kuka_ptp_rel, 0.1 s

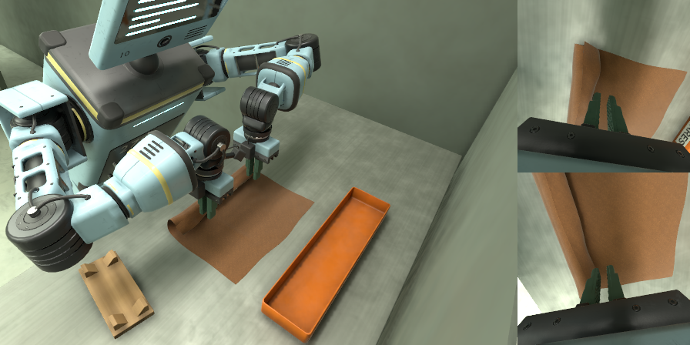R joints 125 30 -78 114 98 -101 -6, 437 -99 64, 0 -1 -100, 100 1 0, 13. L joints 142 28 -97 113 -73 85 -7, 434 83 65, 0 0 -100, 100 0 0, 13. Torso joints 318. Base. Camera 831 -510 667, -41 64 -64, 80 59 8

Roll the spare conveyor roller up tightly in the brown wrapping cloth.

R: PTP_REL {A1 -0.05, A2 0.28, A3 0.08, A4 1.33, A5 0.26, A6 0.09, A7 1.06}
L: PTP_REL {A1 0.27, A2 0.23, A3 -0.10, A4 1.25, A5 0.14, A6 -0.34, A7 0.94}
